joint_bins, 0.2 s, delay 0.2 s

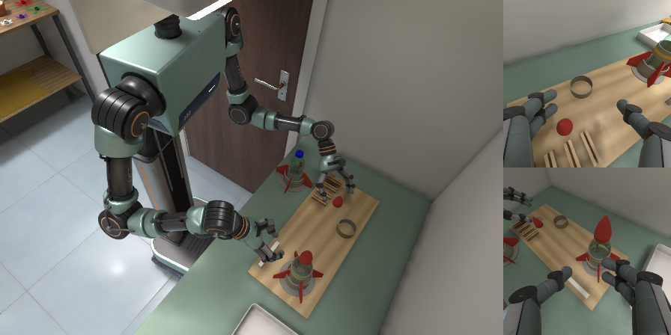R joints -8 22 128 35 -77 77, 482 -213 215, 58 34 -74, 50 -87 0, 42, tips 0 -30 145, 12 29 146, -12 29 147. L joints 10 -2 91 33 -66 43, 601 104 131, 54 -52 -66, -68 -73 2, 87, tips 0 53 146, 12 -52 147, -12 -52 147. Torso joints 816. Base. Camera 556 -598 1060, -24 57 -79, 90 43 3

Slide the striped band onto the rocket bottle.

128 128 128 128 128 128 86 128 128 128 128 128 128 128 128 128 150 122 89 117 141 127 177 128 128 128 128 128 128 128 128 128 128 128 128 128
